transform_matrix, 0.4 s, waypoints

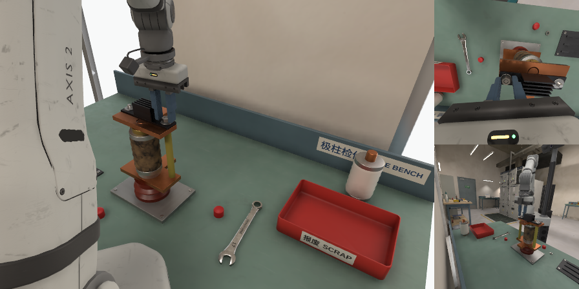R 230 480 263, 1 0 -100, -76 65 -1, 24. Base. Camera 162 -135 594, 25 79 -56, 95 -30 0
matrix: -0.655 -0.756 0.006 0.230 -0.756 0.655 -0.005 0.480 0.000 -0.007 -1.000 0.263; gripper: 0.024
base: 0.000 0.000 0.000

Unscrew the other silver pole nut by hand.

matrix: -0.936 -0.351 0.003 0.231 -0.351 0.936 -0.007 0.480 0.000 -0.007 -1.000 0.263
